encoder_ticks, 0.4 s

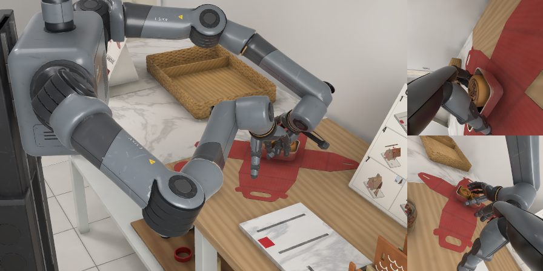R joints 47 50 -59 120 55 -56 18, 507 7 111, 1 4 -100, 52 85 4, 96, tips 17 -13 122, 29 106 123, 6 107 125, -18 107 121. L joints 87 24 -119 44 -89 97 -89, 572 222 32, -53 23 -81, -36 -93 -2, 92, tips 16 7 124, 29 -100 124, 6 -101 124, -17 -101 121. Torso joints 709. Base. Camera 294 -1276 902, 4 87 -48, 100 -5 -1
2582,2617,1377,3417,2674,1414,2249,96,17,-13,122,29,106,123,6,107,125,-18,107,121,3039,2323,699,2544,1034,3153,1034,92,16,7,124,29,-100,124,6,-101,124,-17,-101,121,709,0,0,2048

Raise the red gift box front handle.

2582,2617,1377,3417,2674,1414,2249,96,17,-13,122,29,106,124,6,107,125,-18,107,121,3087,2337,711,2547,1042,3191,1003,92,17,7,124,28,-100,124,6,-101,124,-17,-100,121,709,0,0,2048
